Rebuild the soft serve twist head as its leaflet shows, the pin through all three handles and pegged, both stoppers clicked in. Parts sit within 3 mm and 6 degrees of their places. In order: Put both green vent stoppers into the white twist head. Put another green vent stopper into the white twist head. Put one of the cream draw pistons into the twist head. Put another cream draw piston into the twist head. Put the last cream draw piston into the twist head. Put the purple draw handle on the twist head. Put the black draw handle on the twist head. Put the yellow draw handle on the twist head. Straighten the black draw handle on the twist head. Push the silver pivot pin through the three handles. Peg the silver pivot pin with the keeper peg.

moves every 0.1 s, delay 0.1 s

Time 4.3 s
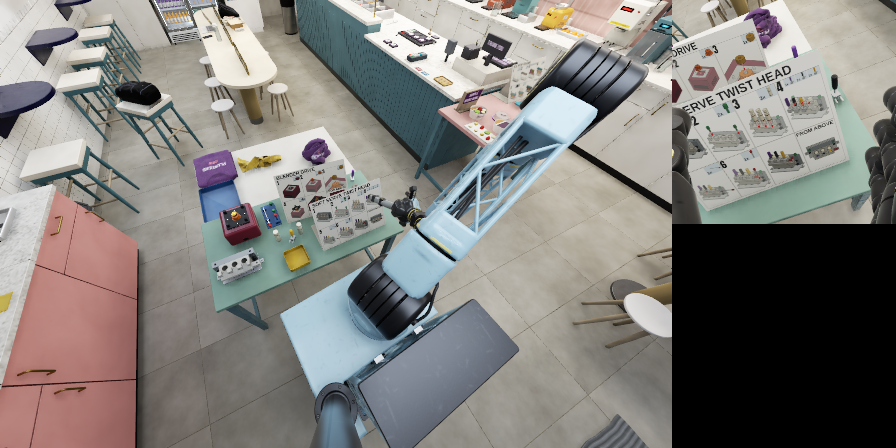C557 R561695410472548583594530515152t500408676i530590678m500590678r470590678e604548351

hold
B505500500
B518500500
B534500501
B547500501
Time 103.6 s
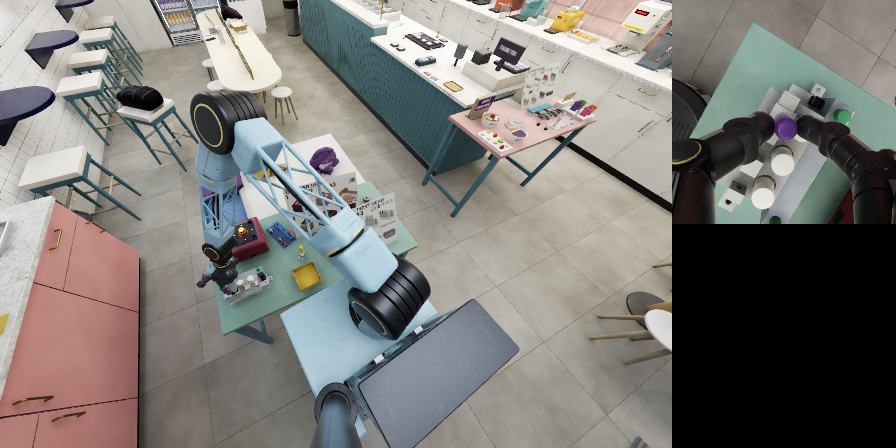C557 R382738324475594475421495561016t500480675i530598675m500520678r470599675e445569360

R505477504t500490500i500514492m500509500r500513492
R517470512t500488501i500519487m500510500r500519488
R530471520500502499500t500492501i500518488m500507500r500518488
R539475528499505498500i500513489m500503500r500512491
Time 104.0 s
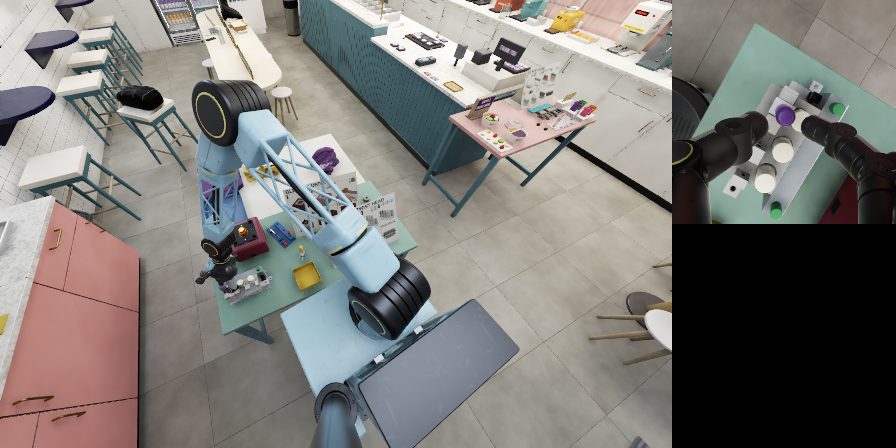C557 R386730327475594476421495561034t500471675i530612667m500528678r470613667e453559362

R543478531498509497500i500509493r500507494
R545481532497513495500r500505496
R544483531496516494500i500503497r500505496
R541486529496517493500r500504496
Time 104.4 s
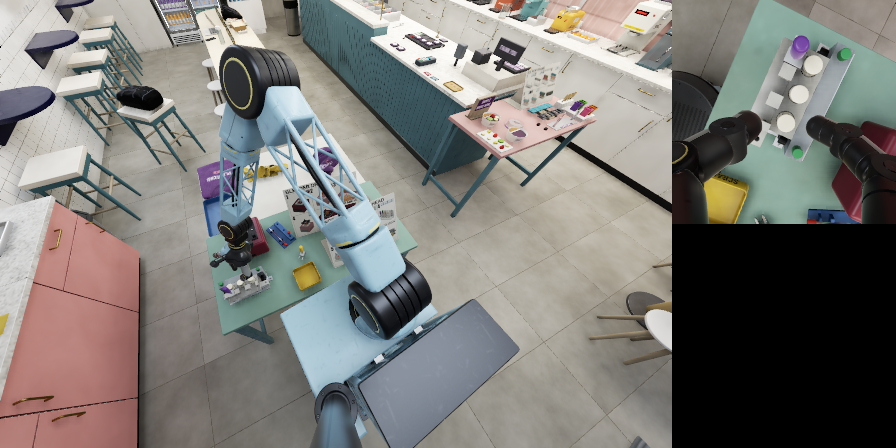C557 R401722338476594477429499570038t500469676i530624658m500530678r470620661e466552366

R538488528497518493500i500501499
R538489526497518493500i500503497r500503497
R537489526497519494500i500503497r500503497e530485503
R538490527497519494500i500505496e529486503
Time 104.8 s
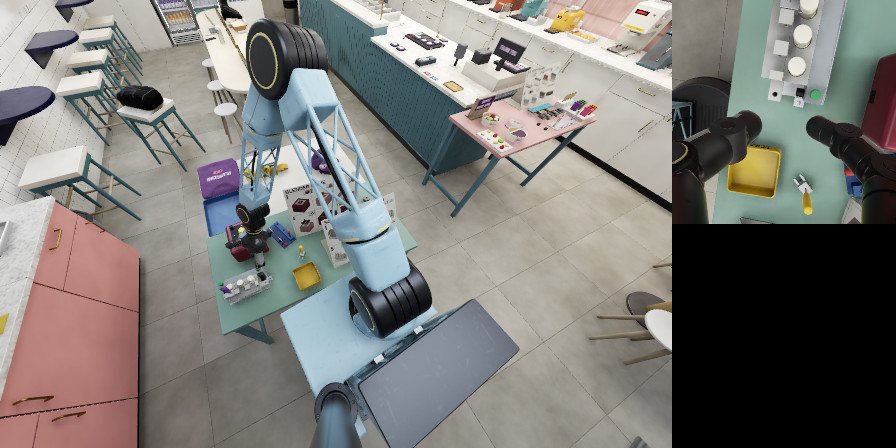C557 R417716349478595478449508586038t500469676i530621660m500530678r470621660e479545369

R538490528498519494500i500503497e527486500
R538491527498518494500
R538491526498518494500i500504496r500503497
R538492527498519494500i500503497
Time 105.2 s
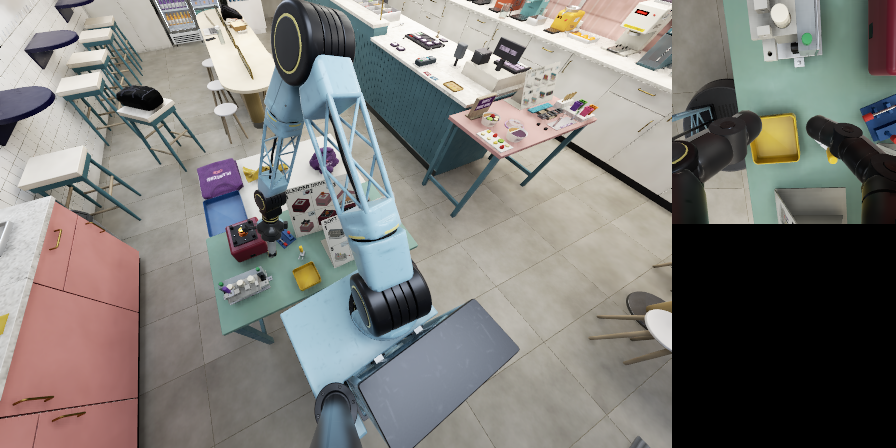C557 R433712360480596480475514596038t500469676i530621661m500530678r470620661e491539370

R538492528498519494500
R538493527498519494500r500503497
R538493527498519494500i500503497
R538493527498519494500r500503497
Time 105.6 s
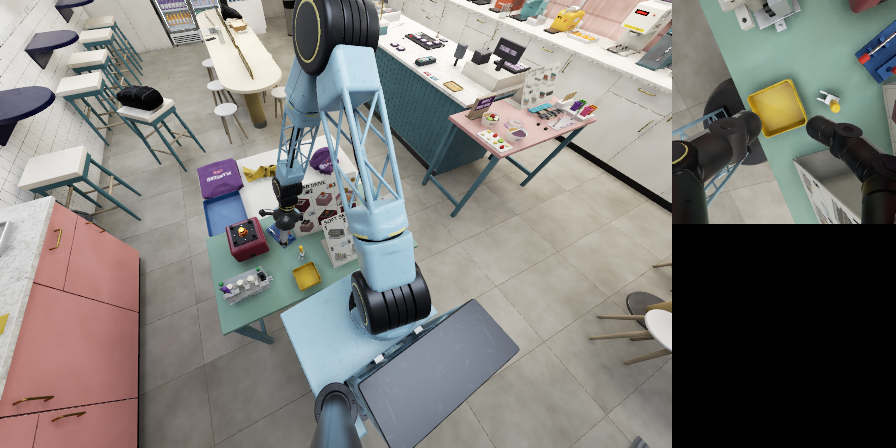C557 R448709371482597482502518598038t500469676i530619662m500530678r470619662e501534368

R538494527498518495500i500503497r500507494
R538494527499519495500i500506494r500507494
R539495527499519495500r500508493
R538495527499519495500i500507494r500503497
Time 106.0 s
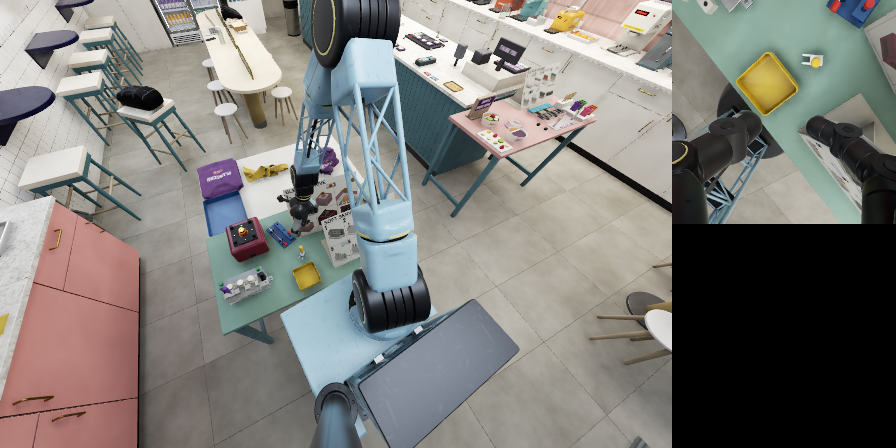C557 R466706383485598484533520592038t500469676i530618663m500530678r470623659e509530366

R538496528499519495500
R539496528499519495500i500503497
R539496528499519495500i500503497
R538496527500519495500
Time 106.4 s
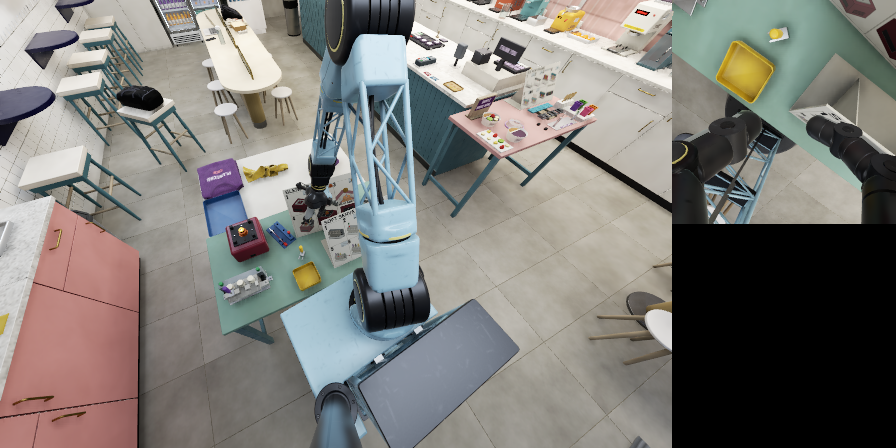C557 R480705393487598486555519581038t500469676i530623659m500530678r470624657e513529366

R538497527500519495500i500505496e508500502
R538498527500519495500
R539499528500519496500i500503497
R539499528500519496500
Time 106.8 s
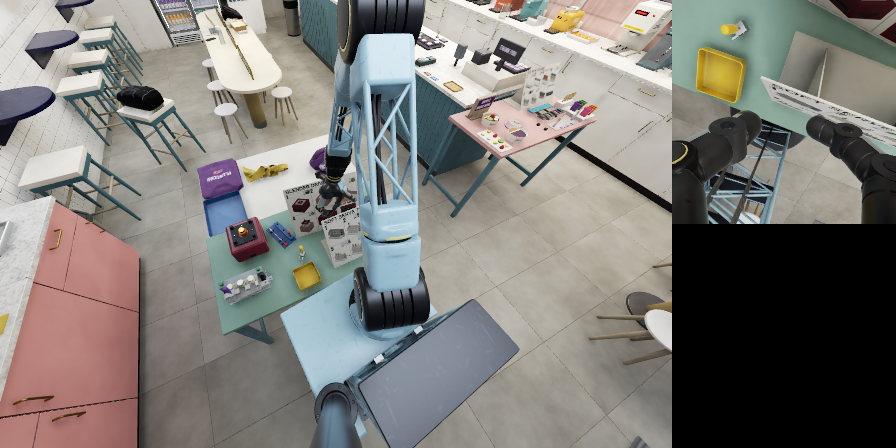C557 R496704404490599489576515563038t500469676i530624658m500530678r470625657e517529367

R539499527500519496500
R538499527500520496500
R538500527500520496500
R538501527500519496500
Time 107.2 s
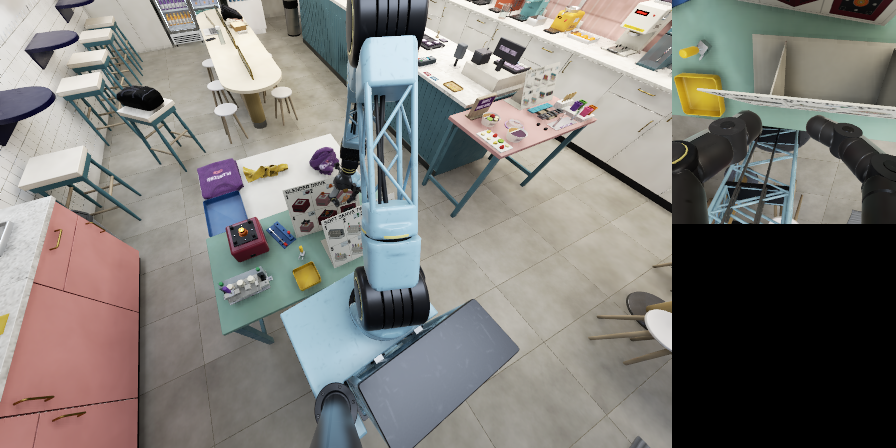C557 R512703415492599491591511540038t500469676i530625657m500530678r470625657e519531369

R538502528501519496500
R538502528501519496500
R539502528501520496500
R539504527501520497500
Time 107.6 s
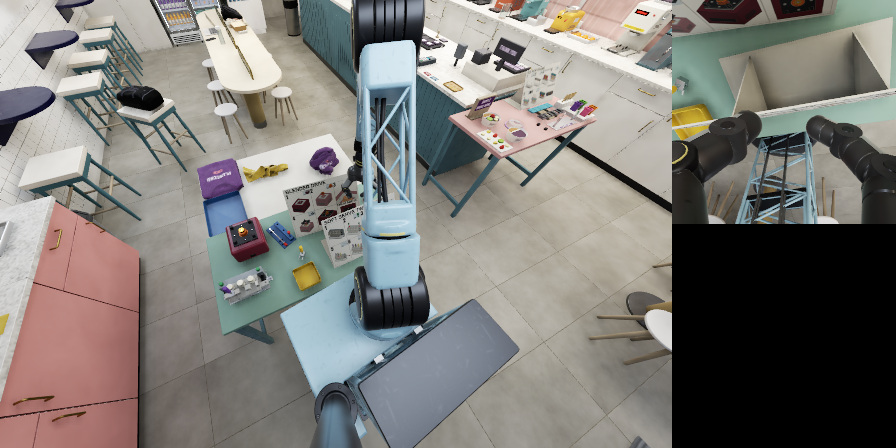C557 R527704426494600493599507513038t500469676i530625656m500530678r470625657e521535373

R539505527501520497500
R539506527501519497500
R537506527501519497500e509516514
R537507527502519497500
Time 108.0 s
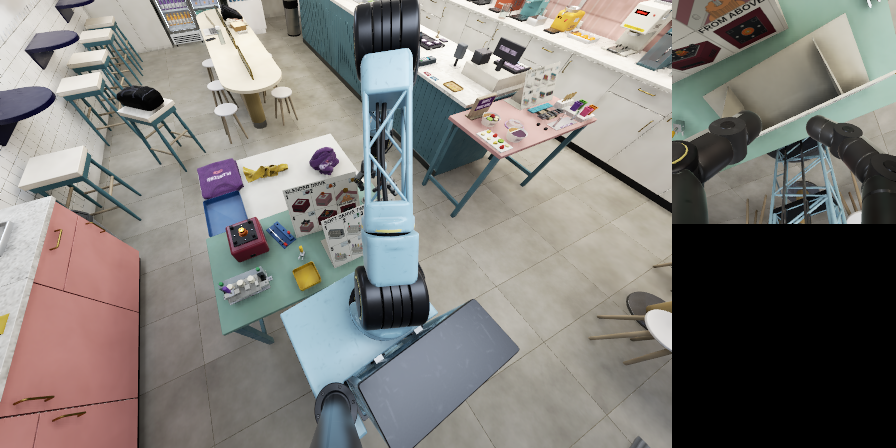C557 R545706439497600495598502482038t500469676i530625656m500530678r470625657e524543381

R538508527502520497500
R538510527502520497500
R537512526502519497500
R537515526502519498500
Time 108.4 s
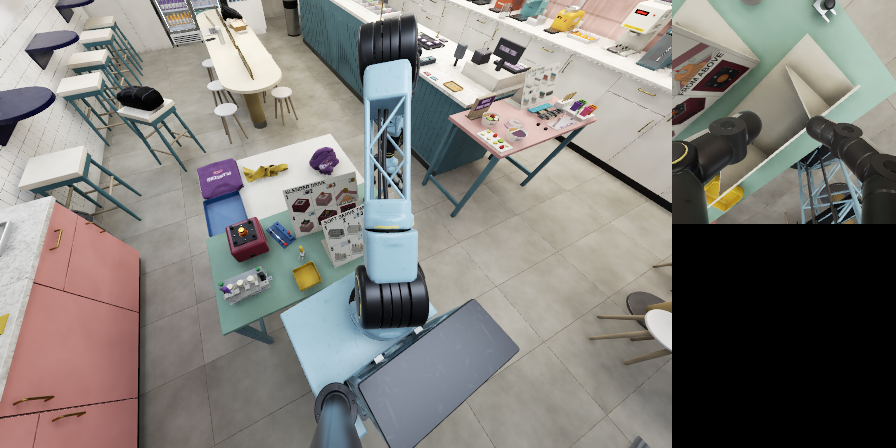C557 R559709448499600497591500458038t500469676i530625656m500530678r470625657e527549386

R537517525502520498500
R536520525503520498500
R533523524503519498500
R532529523503519498500
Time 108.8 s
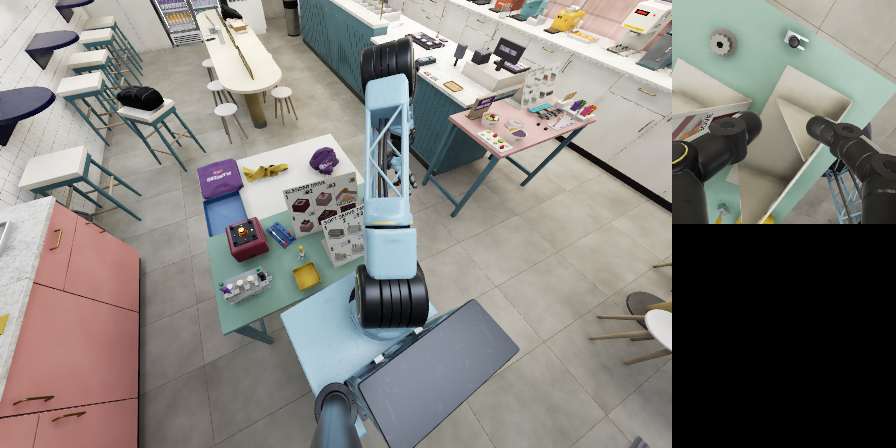C557 R574716459501600499576498435038t500469676i530625656m500530678r470625657e530561393

R530536521503519498500
R524545517503517498500
R515551511502513498500
R505553503502509499500
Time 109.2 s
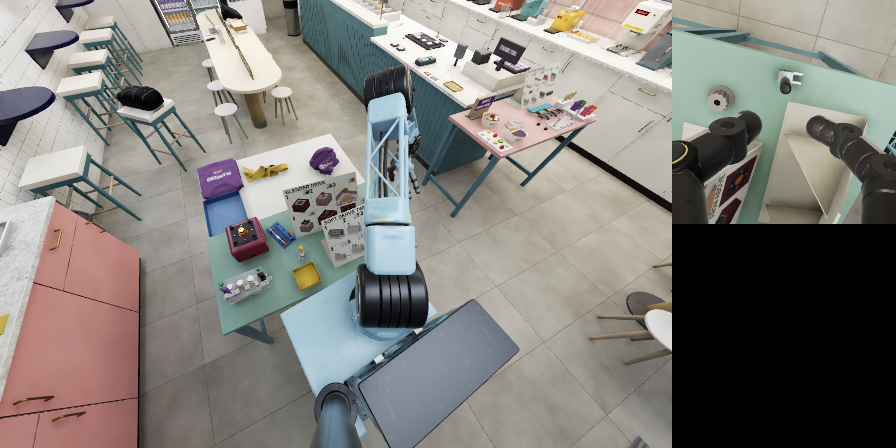C557 R586730467503600501556499417038t500469676i530625656m500530678r470625657e535578401

R497549497502506499500
R493539494
R492528494
R494515497
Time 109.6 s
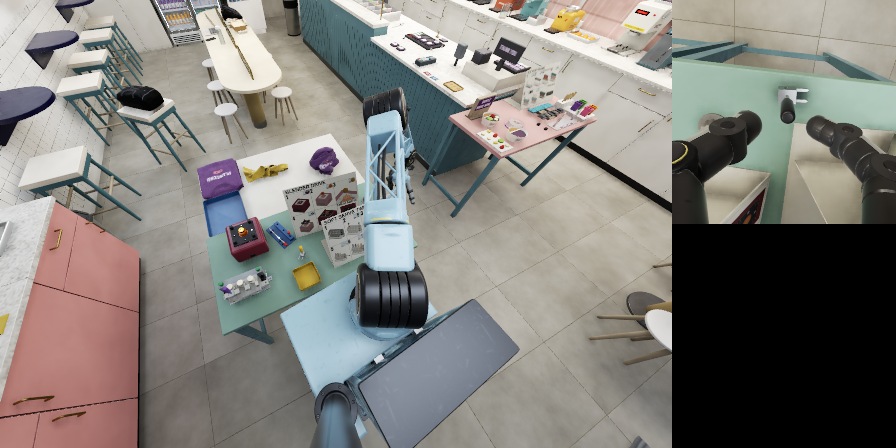C557 R586751467505600502548500412038t500469676i530625656m500530678r470625657e536594406

hold
hold
R500500499
hold
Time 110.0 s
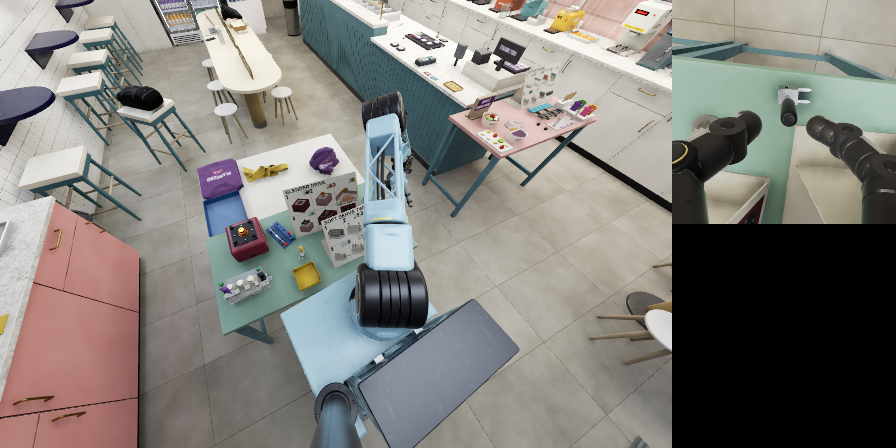C557 R585753467505600503548500412038t500469676i530625656m500530678r470625657e536595406

R499505497t500503500m500497500
R496513493t500505500m500496500
R494520491t500504500
R495524493t500503499i500499501m500496499r500499501
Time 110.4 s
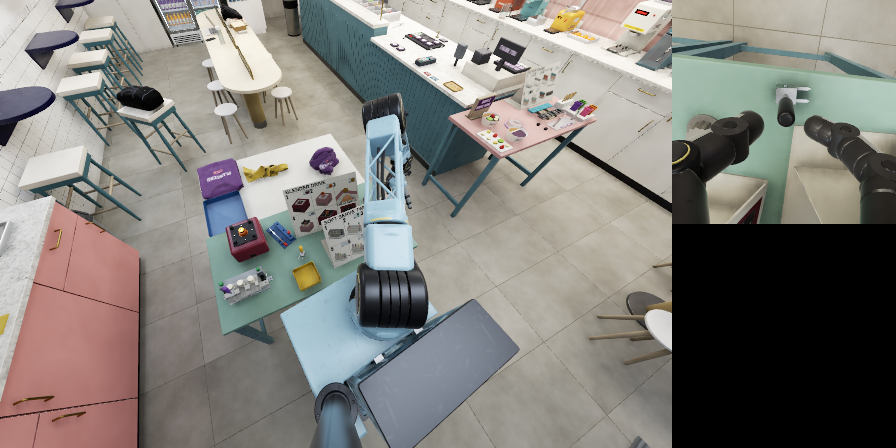C557 R584757465505600502548500412032t500472676i530625656m500527678r470625657e536596406

R498523497t500510497i500494505m500485495r500495505
R500519499t500501500i500500501m500499500r500501500
R500512499t500505499i500498502m500494499r500498502
Rt500496502i500503498m500506503r500502498
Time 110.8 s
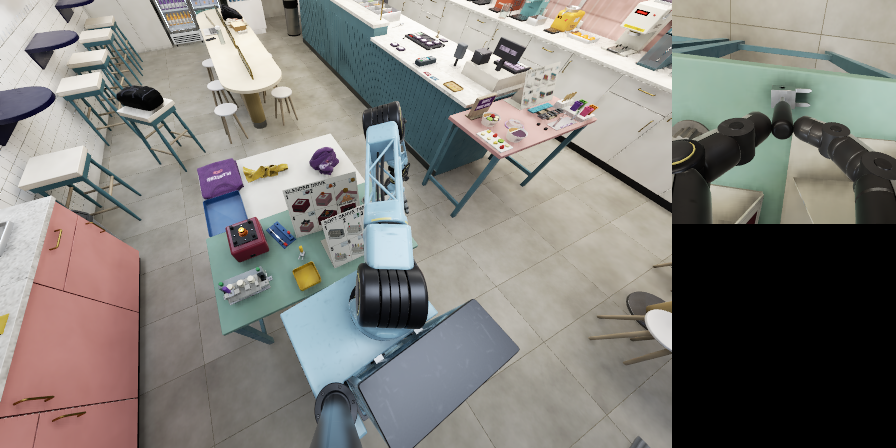C557 R583766463505600502548500412020t500476675i530623658m500520676r470624658e537603407

Rt500497501
Rm500505502
Rr500503497
Rt500501500i500501499m500499500r500503497
Rt500504500m500495500
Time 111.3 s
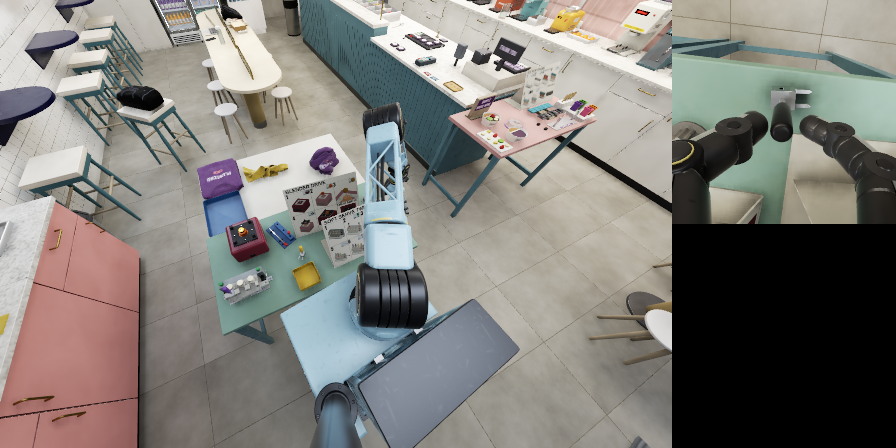C557 R583766463505600503548500412027t500474676i530623658m500524678r470622659e537603407

hold
Rt500504500m500495500r500503497
Rt500504500m500495500
Rt500504500m500495500
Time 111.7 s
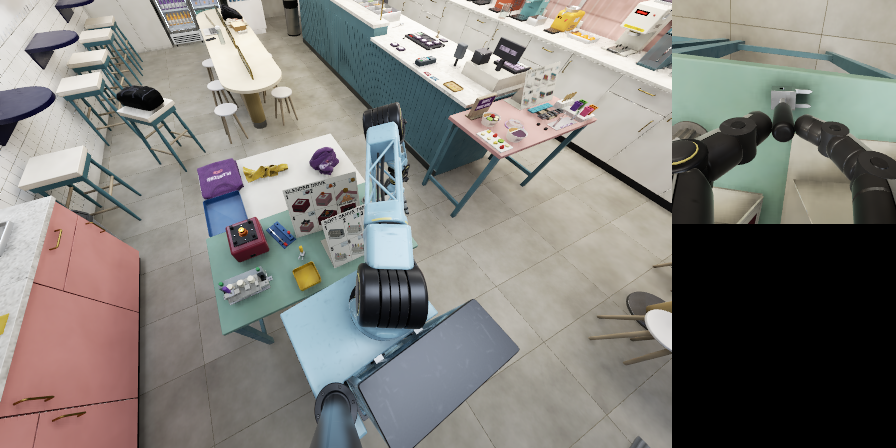C557 R583766463505600503548500412016t500478676i530623659m500518678r470621660e537603408

Rt500504498m500492497r500503497
Rt500515493i500498501m500475488r500500499
Rt500525488i500494505m500461478r500497503
Rt500526487i500492507m500461477r500494505
Rt500527487i500493505m500459475r500494505
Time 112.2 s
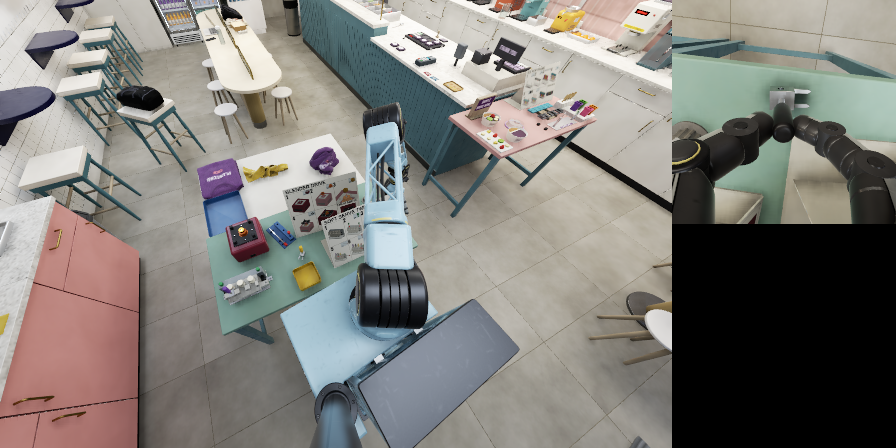C557 R583766463505600503548500412012t500480675i530617664m500516677r470617664e537603408

Ri500494504r500493505
Ri500495503m500458474r500494504
Ri500493504r500496503
R500495501i500493504r500495503
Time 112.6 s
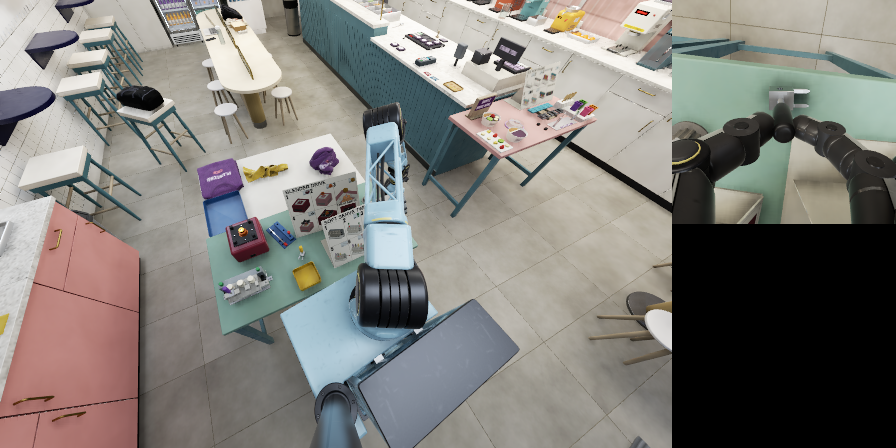C557 R583766463505600503548500412012t500481674i530609669m500516677r470610669e537603408

R501485502i500493504
R503473505t500527487i500493504r500498501
R505462508500498500500i500494503r500497501
R507453510499496500500
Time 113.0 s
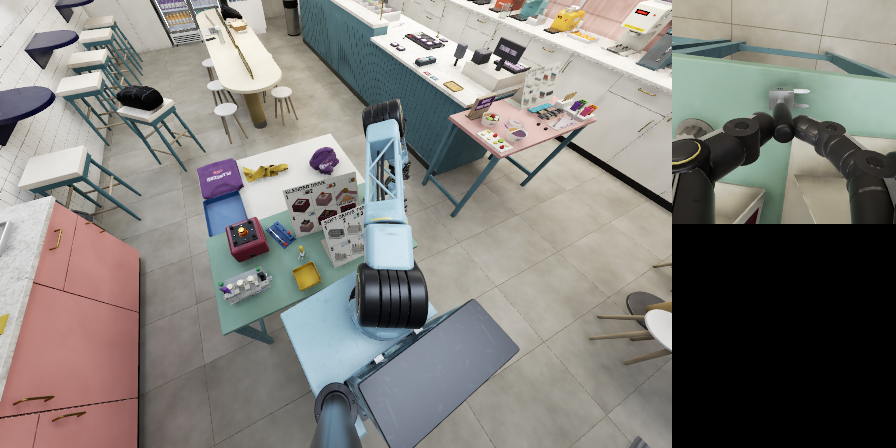C557 R584759465505600503548500412012t500481674i530601674m500516677r470606672e536597406

R507446511499494500500i500497501r500496502
R504442509499491501500i500497501r500494503
R500441505499488501500e502457486
R496441500499485500500
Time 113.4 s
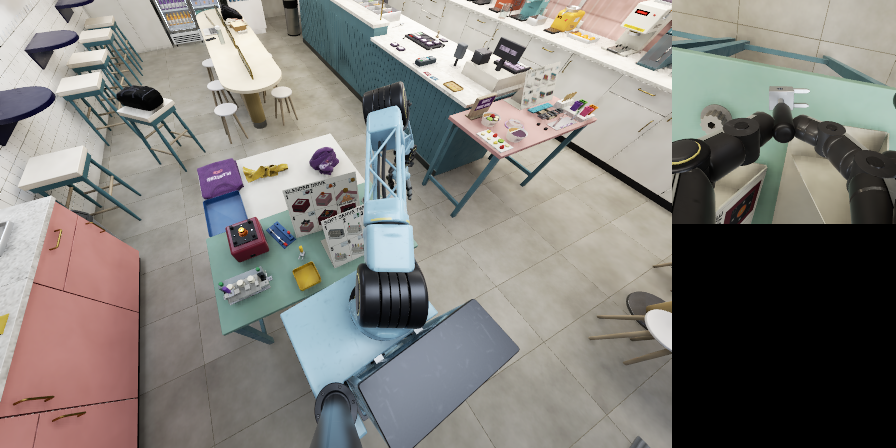C557 R586737469504600503557500418011t500481674i530596676m500516677r470600674e536581402

R490442495499483500500i500499500r500497501
R483445489498481500500
R477448483498481500500r500497501
R472453478498481500500
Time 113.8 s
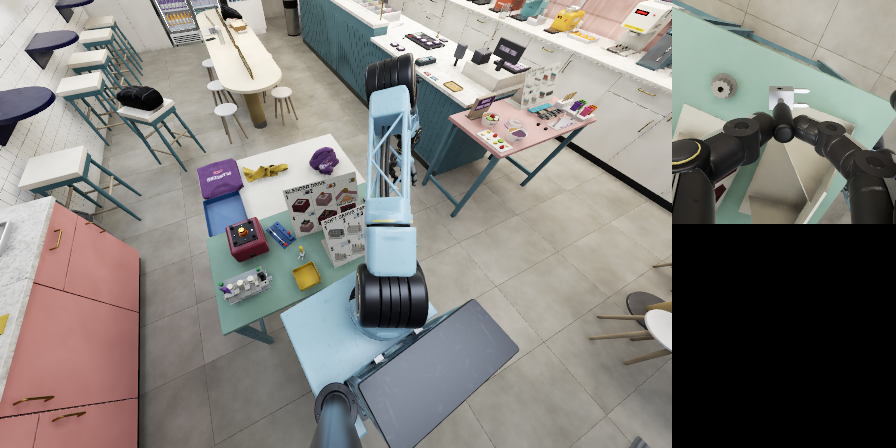C557 R581714466504600503575499434011t500481674i530594676m500516677r470596676e533561393

R468457473499481501500
R465463469498481501500
R463468466498481500500
R460473465498481500500
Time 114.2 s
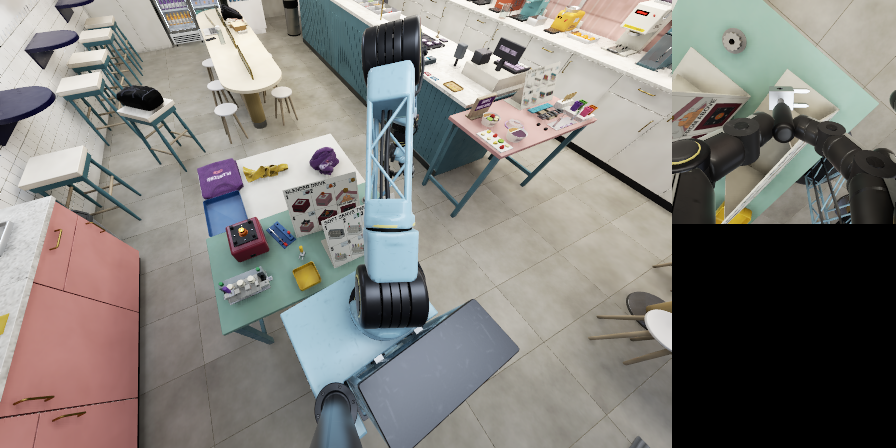C557 R568697455503600502590499456011t500481674i530595676m500516677r470595676e527543381

R458477463498481501500
R459480462498481501500
R458483460498481501500
R457486461499481500500e491473468
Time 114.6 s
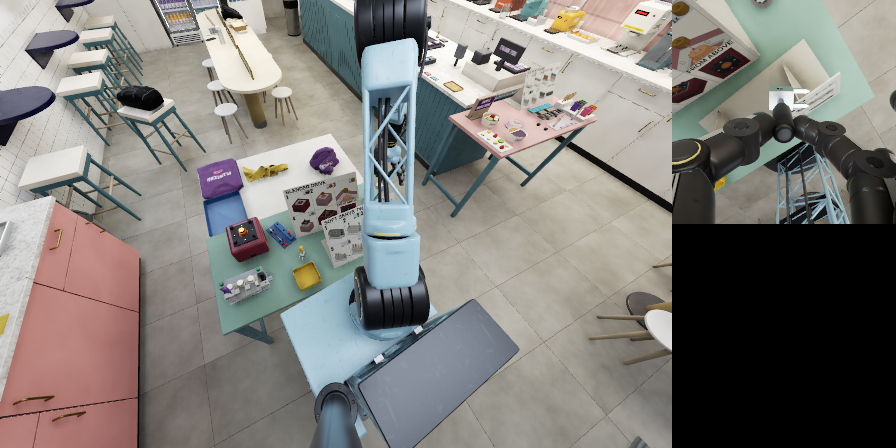C557 R552688440502600502598498482011t500481674i530595676m500516677r470595676e521529367

R456489460499481500500
R457491460499481501500
R457492459498481501500
R457494460498481501500
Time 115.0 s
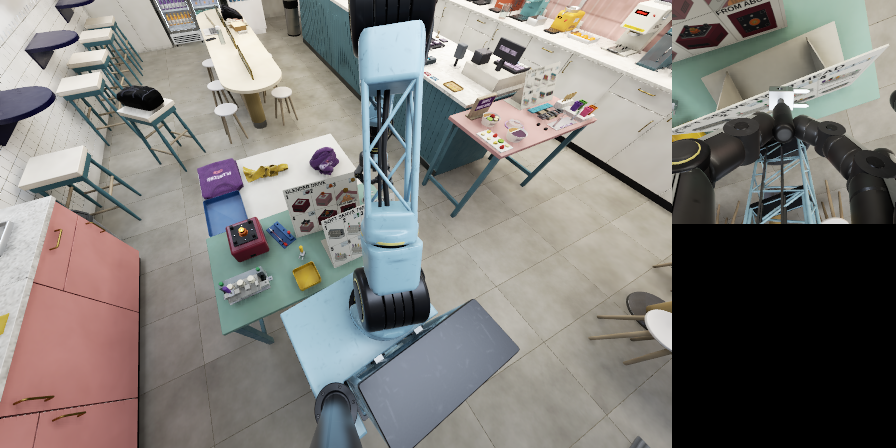C557 R534684424501600502600499509011t500481674i530595676m500516677r470595676e517520355

R456496460499481501500
R457498459499481501500
R457499459499481501500
R457500460499481501500
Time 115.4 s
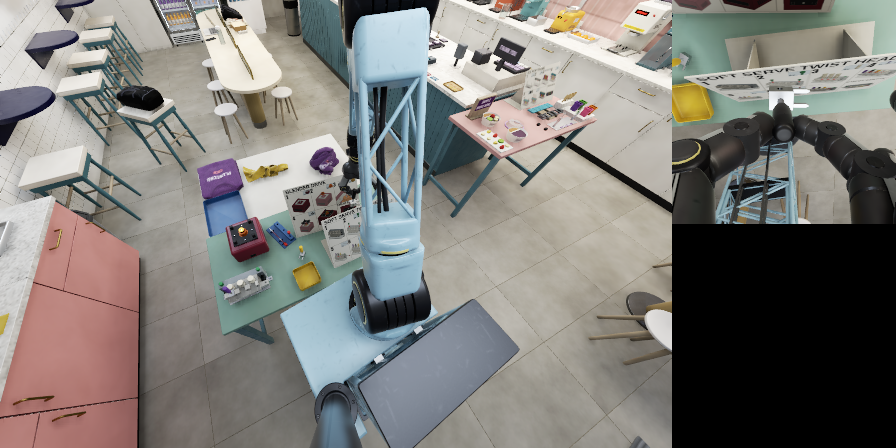C557 R517682408500600501594499535011t500481674i530595676m500516677r470595676e513514345

R456501460499481501500
R457502460499481500500
R456503460499482501500
R457505460499482501500
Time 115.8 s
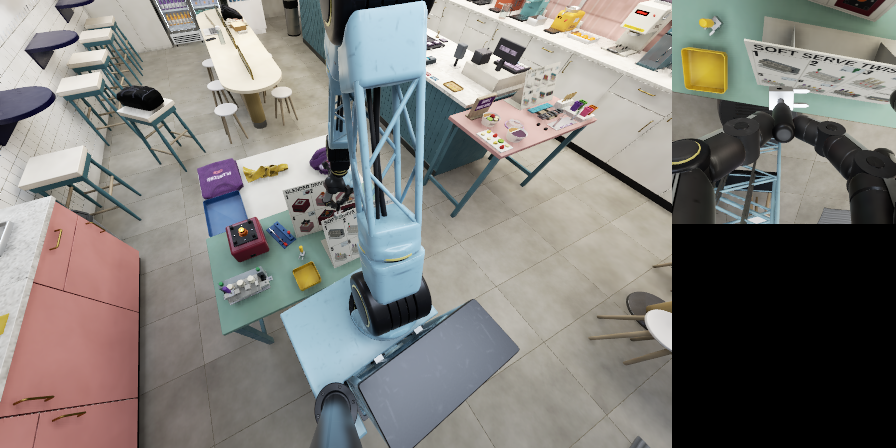C557 R499683392500600501581500559011t500481674i530595676m500516677r470595676e507511337

R457506460499481501500
R457507460499481501500
R456508461500481501500
R457509461500481501500
